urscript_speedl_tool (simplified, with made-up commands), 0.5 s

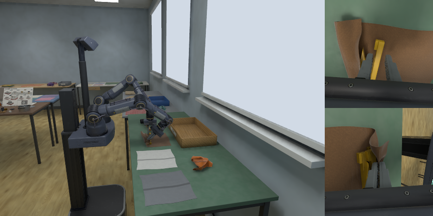R -112 648 1502, -70 70 -13, -69 -72 -12, 2. L -108 645 1645, 0 100 0, 98 0 18, 24. Base. Camera 688, 0 25 97, 100 0 0

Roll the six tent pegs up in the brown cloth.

right: speedl(in_tool([0.000, 0.000, 0.000, 0.00, 0.00, 0.00]), a=5)
right: rq_move(246)
left: speedl(in_tool([0.002, -0.008, -0.008, 0.00, 0.00, 0.00]), a=5)
left: rq_move(181)
set_base([0.000, 0.000, 0.000])
